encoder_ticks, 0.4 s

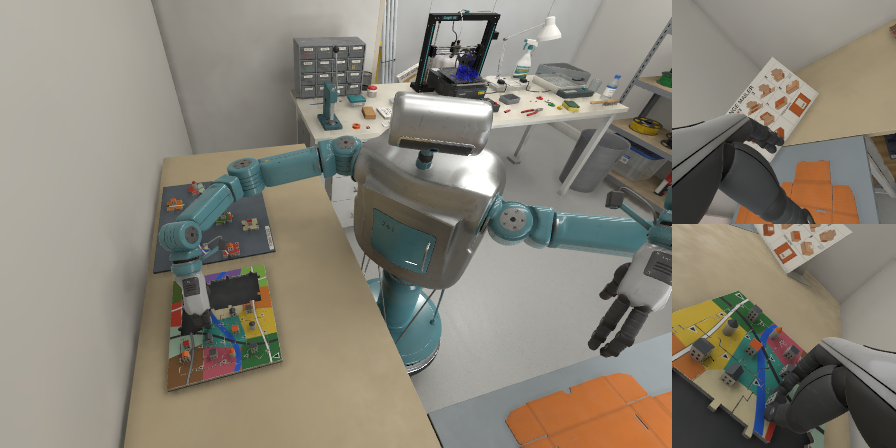R joints 93 45 -72 68 100 -63 -35, 665 -264 831, -1 2 -100, 61 79 1, 5, tips 15 32 125, 16 59 126, 7 45 65. L joints 65 107 2 115 111 -96 25, 360 421 1127, 0 0 -100, -100 0 0, 96, tips 15 12 123, 21 -106 124, 4 -106 125. Torso joints 158. Base. Camera 863 223 1578, -62 -40 -68, -58 81 5
3103,2562,1224,2827,3186,1336,1650,5,15,32,125,16,59,126,7,45,65,2788,3264,2072,3361,3315,959,2332,96,15,12,123,21,-106,124,4,-106,125,158,0,0,2048

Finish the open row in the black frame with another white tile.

3131,2567,1235,2835,3186,1301,1667,15,15,27,124,15,67,126,7,46,69,2788,3264,2072,3361,3315,959,2332,96,15,12,123,21,-106,124,4,-106,125,158,0,0,2048
